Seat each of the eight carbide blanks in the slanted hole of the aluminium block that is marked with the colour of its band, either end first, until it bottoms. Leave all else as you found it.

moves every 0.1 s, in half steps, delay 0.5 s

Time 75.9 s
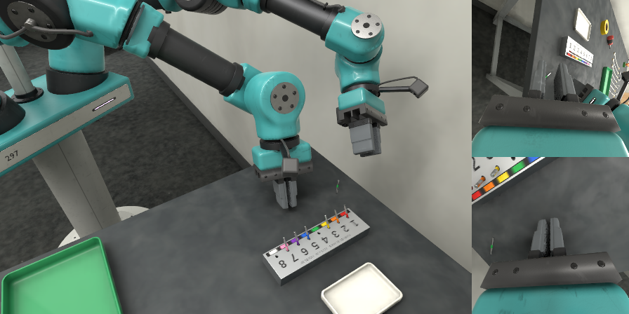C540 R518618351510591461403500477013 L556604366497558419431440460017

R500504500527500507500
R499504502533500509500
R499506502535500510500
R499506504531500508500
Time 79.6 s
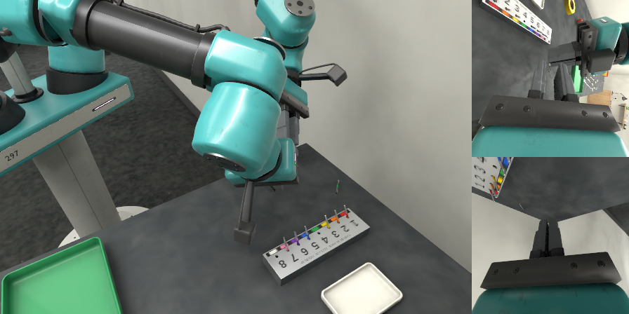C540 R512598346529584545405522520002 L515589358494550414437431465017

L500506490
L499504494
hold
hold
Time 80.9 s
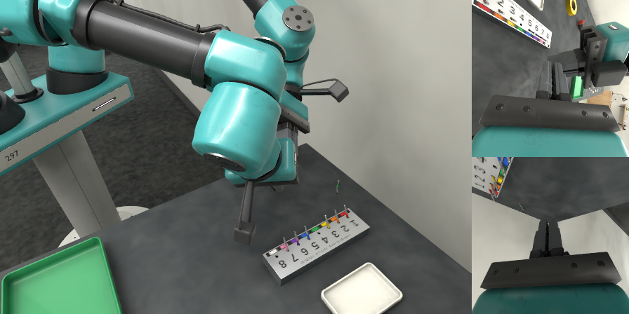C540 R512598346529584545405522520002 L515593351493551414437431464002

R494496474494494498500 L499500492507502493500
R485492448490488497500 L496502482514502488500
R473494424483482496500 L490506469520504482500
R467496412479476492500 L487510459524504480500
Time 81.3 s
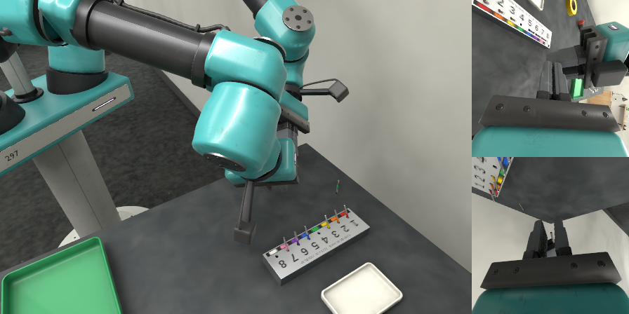C540 R512598346529584545405522520017 L515593351493551414437431464002

R463502410477474491500 L484512450526504477500
R461508416474474491500 L485516445527504475500
R460516422474474491500 L485520442526504477500
R461520431476474493500 L487522446525502476500
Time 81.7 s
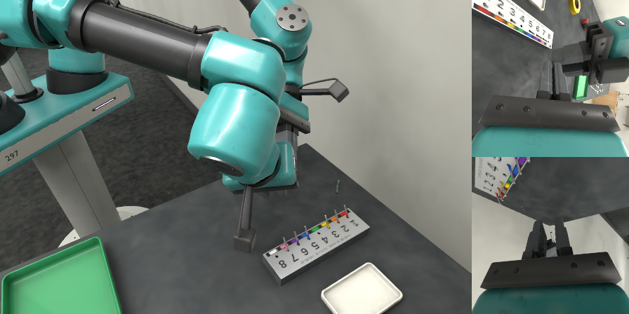C540 R510597338528587542404525513017 L514593348496557418432438461002

R460522432476474493500 L487524446526502474500
R459520434476474493500 L490526449525504476500
R458522431476474493500 L494530454526504477500
R461520433476476493500 L498532464526504477500
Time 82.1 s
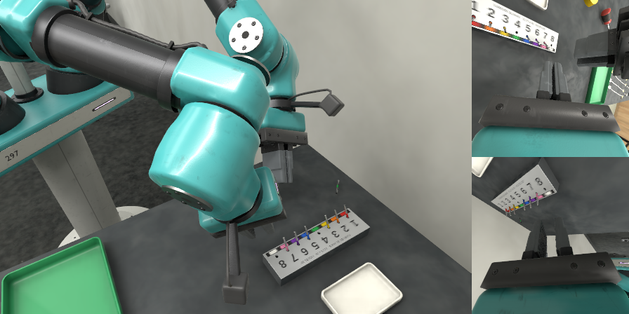C540 R503598321526591532405531492017 L511596339502570429423456454002

R469512446482480494500 L500524476518502481500
R479508463488486496500 L505516486512500486500
R492504484494494498500 L503508495
hold
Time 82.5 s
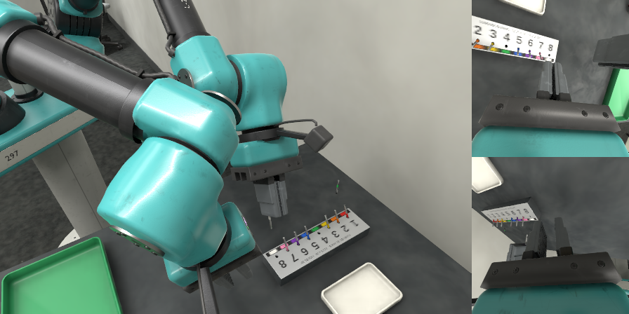C540 R494602306527594520411532467017 L509601327513581443415479451002

hold
hold
L501504498500502500500
L503506495
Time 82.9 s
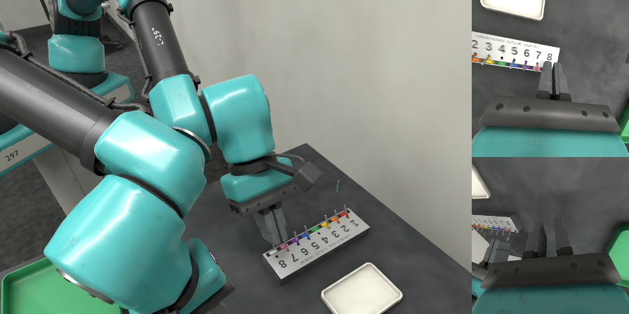C540 R487605295528595512419530450017 L509606322524586455413499451002

L503508495
L502508497
L501508498
L500506500
hold
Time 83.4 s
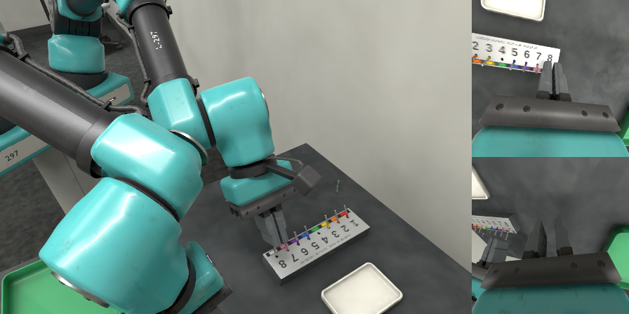C540 R487605294529595511419530449017 L509607322524586456413499451002

L501502498
hold
hold
hold
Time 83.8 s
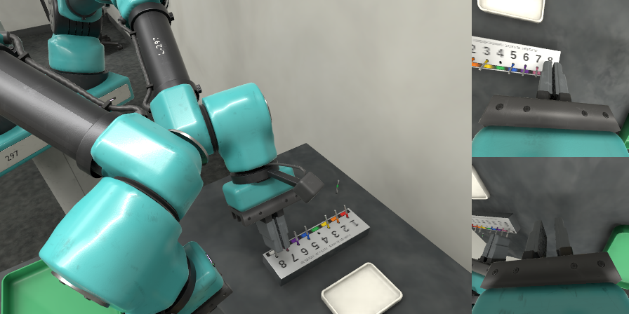C540 R487605294529595511419530449017 L509609321524586456413499452002

L502508497
L505516493
L505516493
L503510495
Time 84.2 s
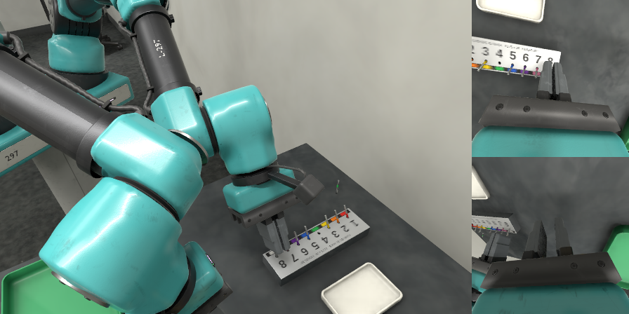C540 R487605294529595511419530449017 L510609321524586456413499451002

hold
L501502498500500500500
L500502500
hold
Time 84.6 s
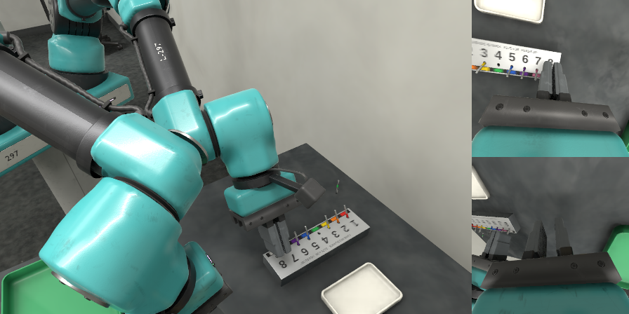C540 R487605294529595511419530449017 L510611320524586456413499452002

L500502500500500500511
hold
hold
hold
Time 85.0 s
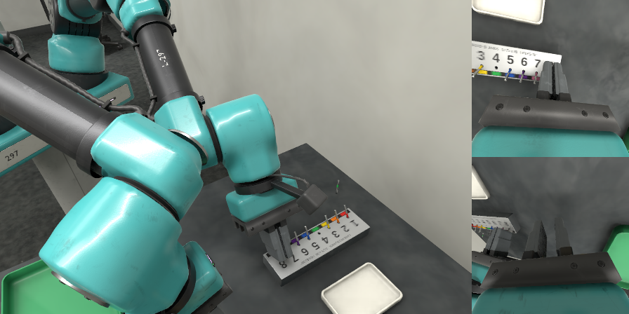C540 R487605294529595511419530449017 L510612319524586456413499452002

R500500500500500500533 L500496500
L497478505
R504498505498498499500 L494460515499500502504
R529498535492492497500 L495456545487498511500
R556500569486486495500 L494466577478496521500
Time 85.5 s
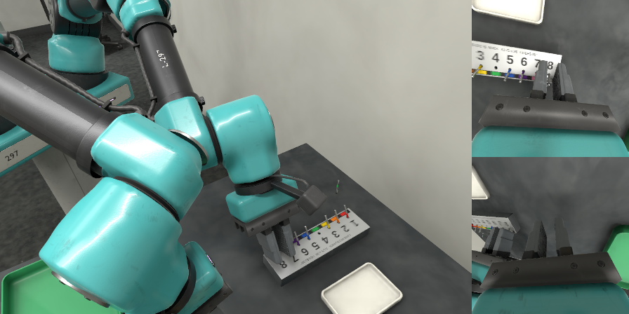C540 R487605294529595511419530449017 L510612319524587456413499452013

R566498584483484496500 L496478595474496523500
R560496574485484497500 L490488593477496523500
R558496573486484495500 L493494593479496519500
R558498573486486495500 L493500593480498518500
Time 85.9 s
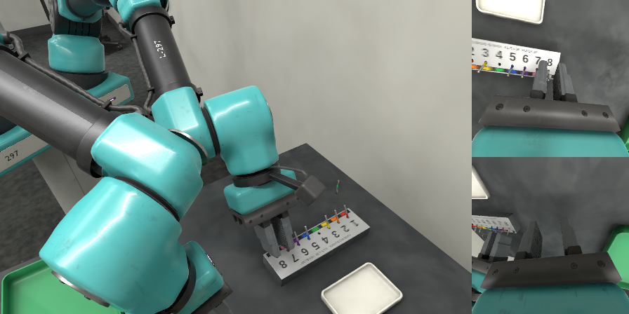C540 R488605295529595510420530448041 L509607322523586454413497452017

R559496572486486495500 L493504593482498519500
R561496573486486495500 L493504593481498521500
R563496574486484495500 L492504595479498519500
R566498579485482494500 L491506602479498519500
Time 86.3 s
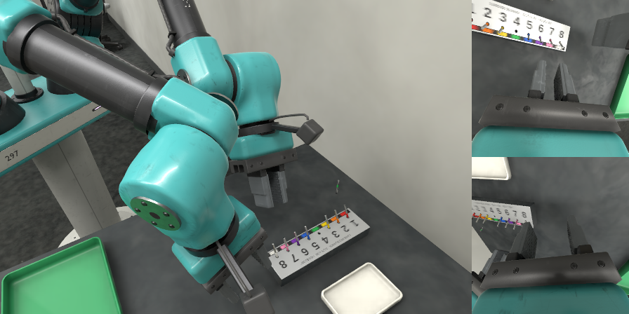C540 R501604312531595503428526435050 L508602341511579440417474451017

R569500583483482493500 L491506606479498519500
R569506586482482494500 L492506607478496521500
R569510583482480494500 L493504603478496521500
R569522583480478493500 L493502586480498518500
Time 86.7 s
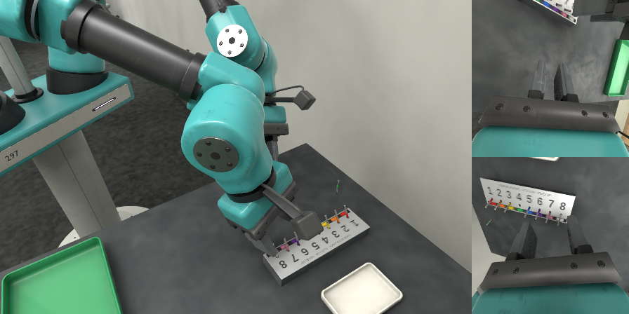C540 R514604328534594497437521426050 L506603362503570429423457454017

R566530576479476492500 L494500560485500511500
R550534560480478493500 L498500530493500507500
R533530540485484494500
R516518519
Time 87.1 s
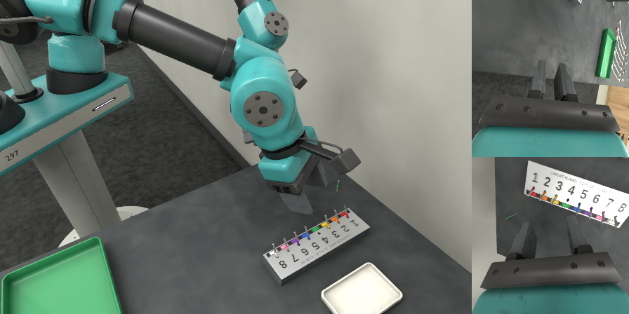C540 R529604346539591490449513415050 L504604385497558419432439459017

R505508506498498499500
hold
hold
R519512491500498497500 L500500500
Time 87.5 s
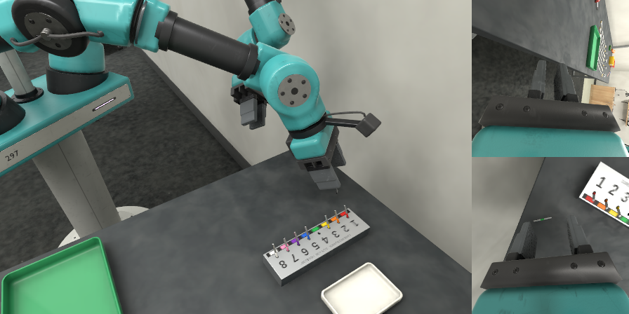C540 R542610362545588483464501407050 L503604395494550414437431464017

R536524487498496496500
R529530491
R512520496
R504514498
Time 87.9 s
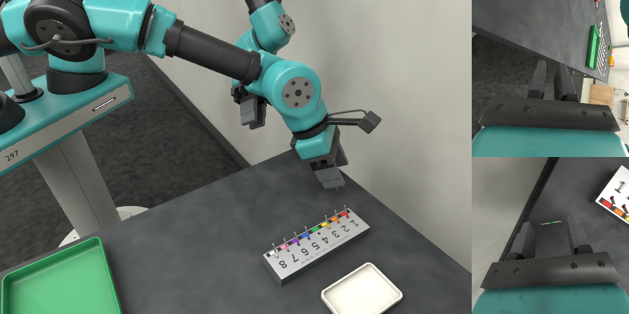C540 R543612363547587483466500406050 L504604395493550414437431464017

R503510500
hold
hold
R500506500500500500500
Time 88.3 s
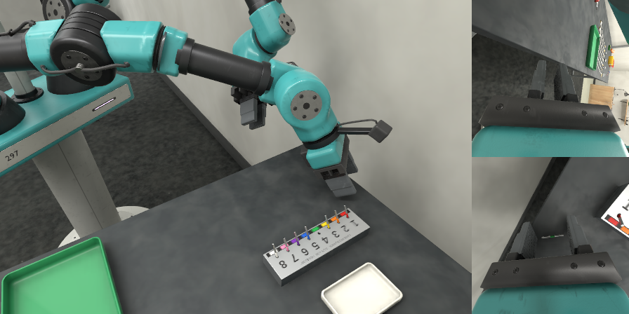C540 R549617361548586483467499405050 L504604395493550414437431464017

R500506500500500500460
R500506500500500500460
R500506500500500500460
R500506500500500500460
R500506500500500500466
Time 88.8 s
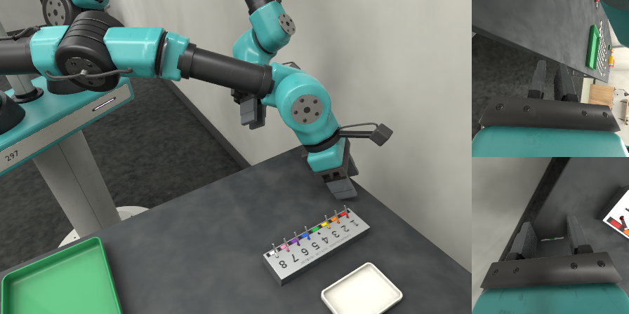C540 R549618361549586483468500405050 L504604395493550414437431464017

hold
R502506501
hold
hold
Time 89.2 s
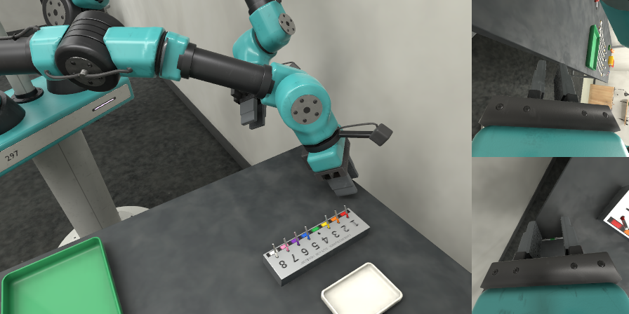C540 R549618361549586483468500405024 L504604395493550414437431464017

hold
R500494500
R499482502500500500540
R488472504500500500540
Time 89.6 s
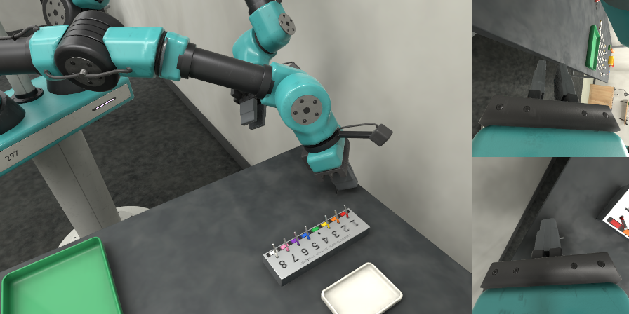C540 R549618361549586483468500405000 L504604395493550414437431464017

R474474509500500500540
R471478509500500500539
R481488506
hold
hold
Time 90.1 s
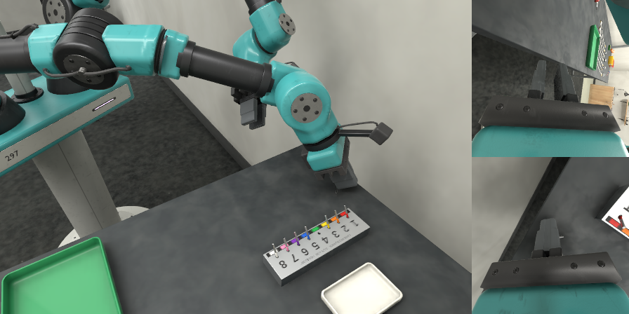C540 R548616361548586483468500405002 L504604395493550414437431464017

hold
R503502500
R515514496
R526526491
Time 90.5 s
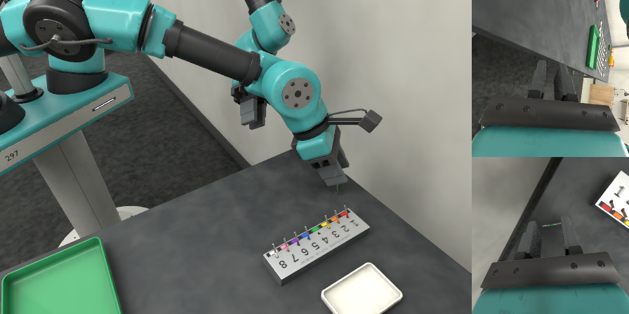C540 R543612363548586483468500405043 L504604395493550414437431464017

R520530492
R511520495
R507514497
R503508500
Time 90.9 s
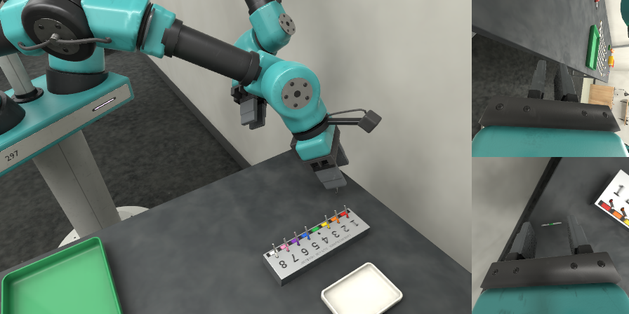C540 R544612363548586483468500405050 L504604395493550414437431464017

R500504500
hold
hold
R499502502
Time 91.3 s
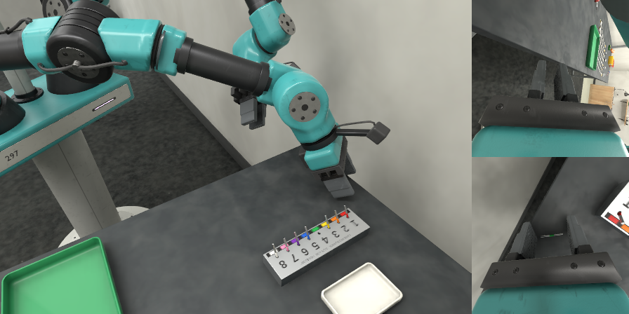C540 R548617361548586483468500405050 L504604395493550414437431464017

R496502502
hold
R499504502
hold
R500504500500500500460
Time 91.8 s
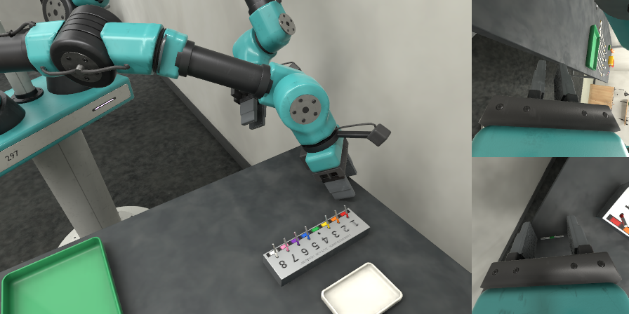C540 R548618361548586484468500405050 L504604395493550414437431464017

R500504500500500500460
R500504500500500500460
R500504500500500500460
hold
hold
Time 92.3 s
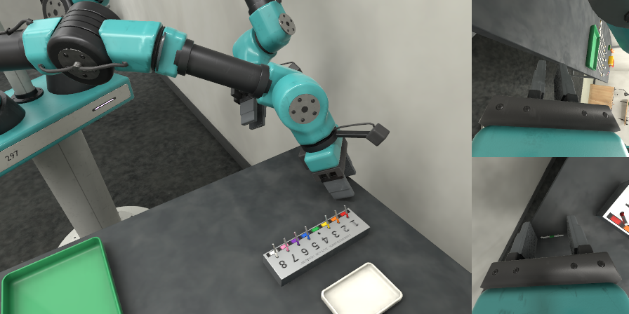C540 R548618362549586483468500405050 L504604395493550414437431464017

hold
hold
R489498505503500510500 L502500504
R473492510506500519500 L504500508
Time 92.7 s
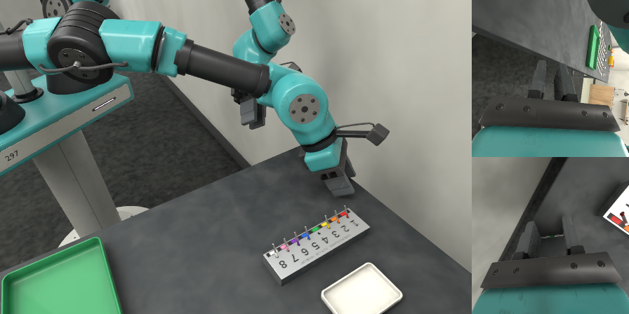C540 R548618362549586483468500405037 L504604395493550414437431464017

R454488519510500527500 L507500510
R437490526513500534500 L507500510
R429500531512500538500 L508500513
R430508529511500537500 L508500513
R453512521509500529500 L507500510
R479512509506500519500 L504500505
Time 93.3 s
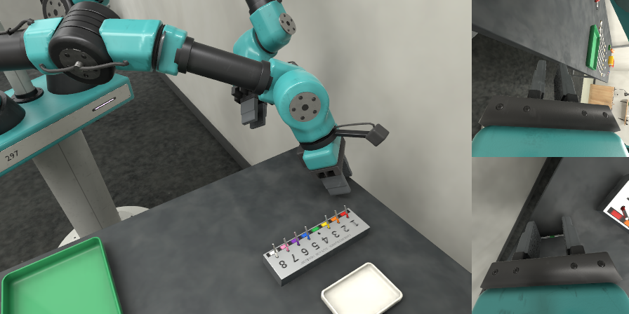C540 R544617363541590486468500405037 L504604397493550414437431464017

R492512504505500511500
R497506500502500504513
hold
hold
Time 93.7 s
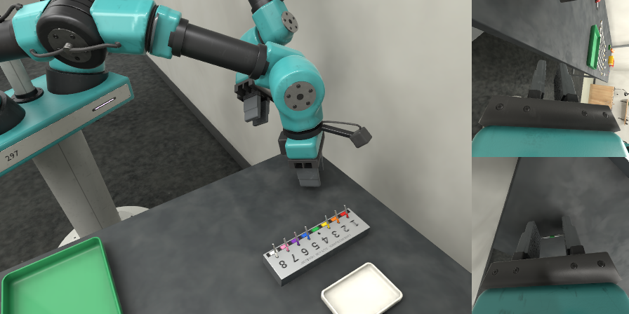C540 R530617369516598494467500405037 L506604399493550414437431465017

hold
R500496497
R485480490501500506500
R472464480502500514500
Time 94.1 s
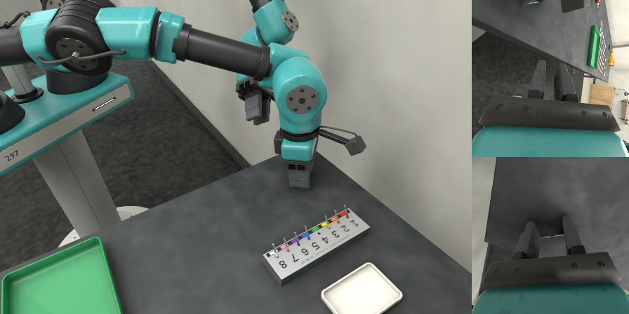C540 R528620370510599497468500405047 L506604400493550414437431464017

R471470479502500514500
R477488484502506511467
R485494490501544506500
R495500497500582500500
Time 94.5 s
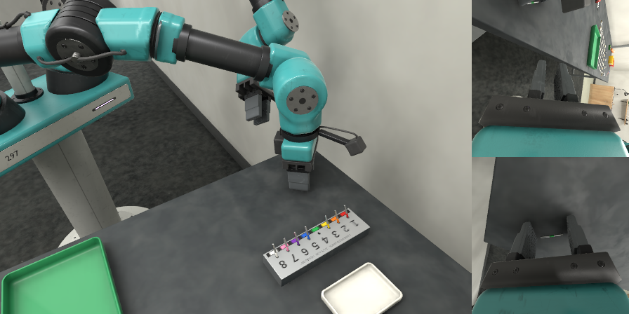C540 R527619369509600497468500405050 L506604400493550414437431464017

R498500499500600500500
R500502500500604500500
R500500500498602499500 L502500501
R500498500498604499500
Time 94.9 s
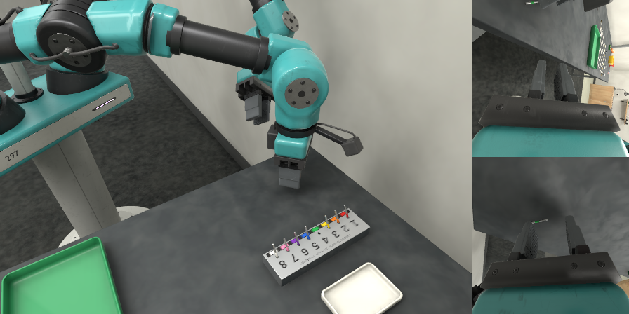C540 R522614365500600498455498411037 L506604400493550414437431464017

R500500500498602499500
R500502500498596499500
R500500500498560499500
hold
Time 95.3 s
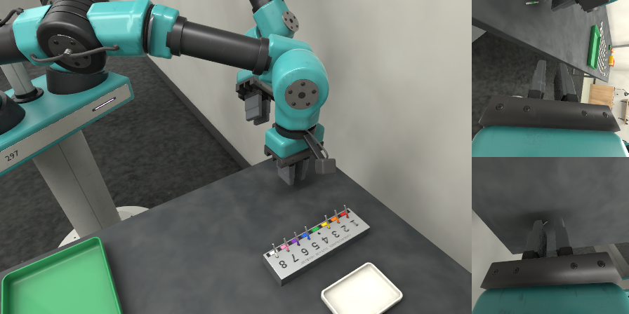C540 R522614365499600498409499459017 L506604400493550414437431464017

hold
hold
R501516498500504500500
R501532498500506500500
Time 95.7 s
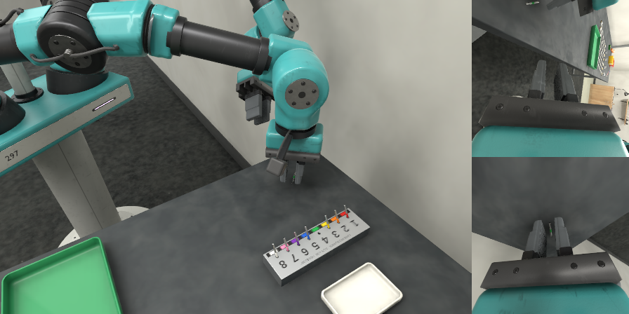C540 R521614365499600498404500529017 L506604400493550414437431464017

R501532498
R500522500
R500514500
R500506500
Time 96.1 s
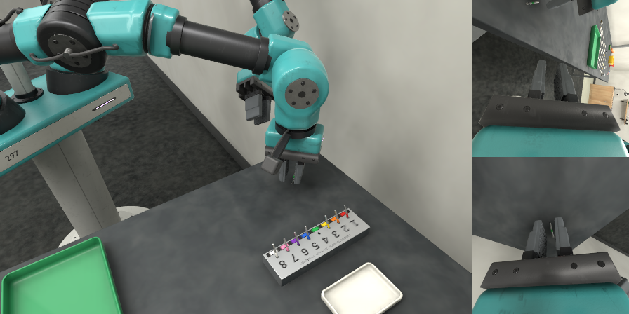C540 R522615365499600498406500533017 L506604400493550414437431464017

hold
R500504500
R500504500500502500483
hold
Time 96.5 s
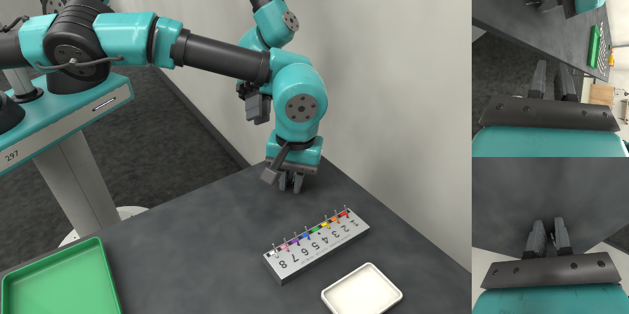C540 R522620365499600498406500534017 L506604400493550414437431464017

R499504502500500500500
hold
R498498499503498500500 L501498496
R498470496509496494500 L506490475
R494436491518492486500 L510478451
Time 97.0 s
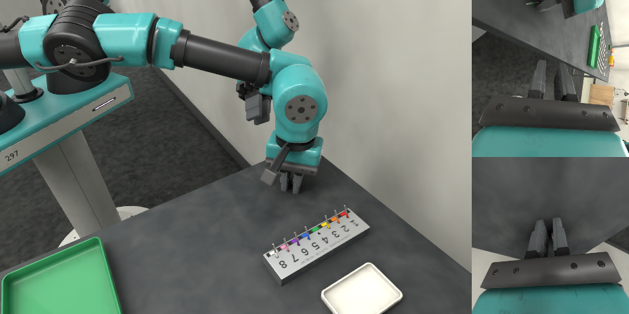C540 R522620365499600498406500535007 L506604400493550414437431464017

R488422479524488480500 L518462430
R483430468528488478500 L524450419
R479442458531488478500 L524446411
R475456453531488478500 L523450409
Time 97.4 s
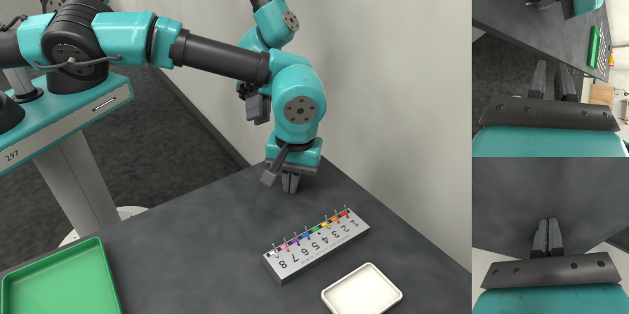C540 R522620365500600500406500534002 L507604399493550414437431464017

R473472449529488476500 L521464405
R474482450528488478500 L516478406
R479490461522490483500 L508494423
R487496476515492489500 L504508449
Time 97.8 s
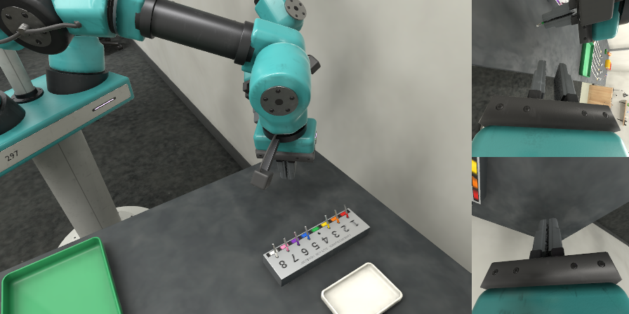C540 R518603358516596521404511526002 L512593380493550414437431465017

R495498489 L502510477
hold
L500498500498500499500
R500500500500500500500
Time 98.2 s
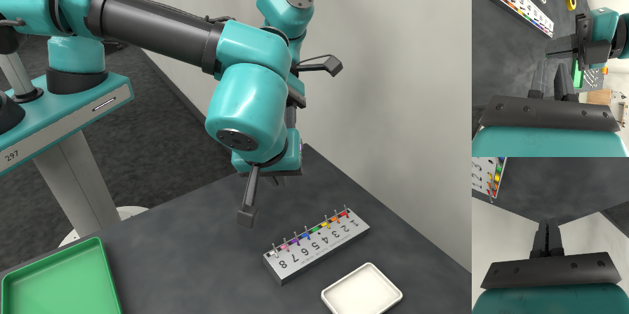C540 R513598348528587541405521521002 L515588361493550414437431465017

hold
hold
hold
hold
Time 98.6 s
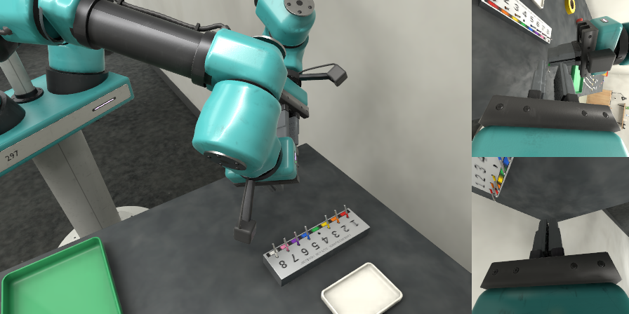C540 R512598346529585544405522520002 L515589358493550414437431465017

R500502503
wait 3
L499506492
L498512482
L499516474
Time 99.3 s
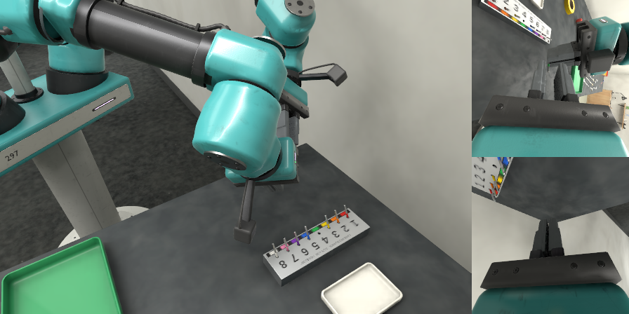C540 R512598347529585545405522520002 L515589358493550414437431465017

L499514477
L500510483
L500506490
hold
hold
